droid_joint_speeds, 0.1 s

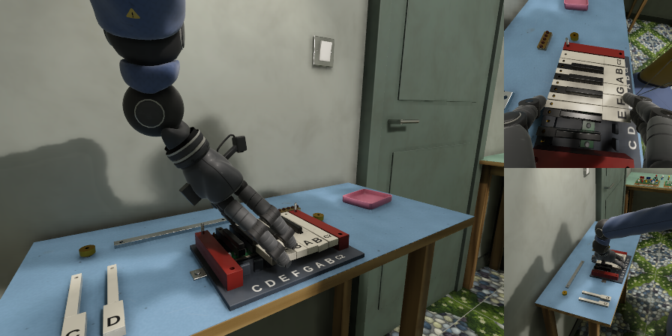R joints 99 -6 115 107 51 35 63, 459 -644 846, -58 -9 -81, -22 97 5, 140, tips 0 -85 176, 15 70 179, -15 85 177. Torso joints 665. Base. Camera 608 -241 1047, -33 -92 -20, -94 34 -1

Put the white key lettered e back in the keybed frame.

[0.00, 0.00, 0.00, 0.00, 0.00, 0.00, 0.00, 0.04, 0.000, -0.017, -0.001, 0.000, 0.014, 0.000, 0.000, 0.018, -0.001, 0.000, 0.000, 0.000, 0.00]
